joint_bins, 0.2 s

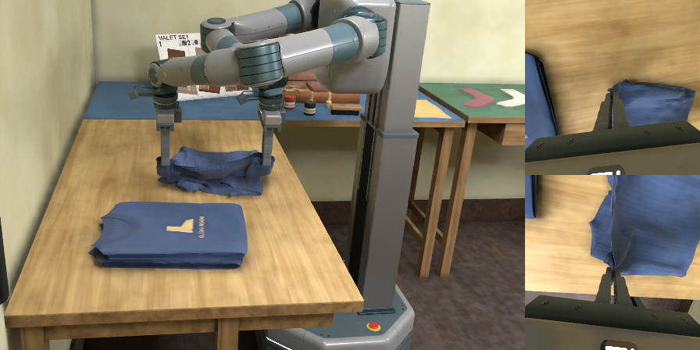R joints 82 -21 -102 95 84 -87 118, 333 227 88, 0 -11 -99, -1 -99 11, 7. L joints 87 42 -102 97 89 -71 -126, 623 225 89, 0 -11 -99, -1 -99 11, 4. Torso joints 744. Base. Camera 638 1882 710, -16 -91 -37, -99 16 5

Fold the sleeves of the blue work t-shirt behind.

134 132 133 136 134 123 131 13 134 126 129 131 134 126 132 11 126 128 128 128
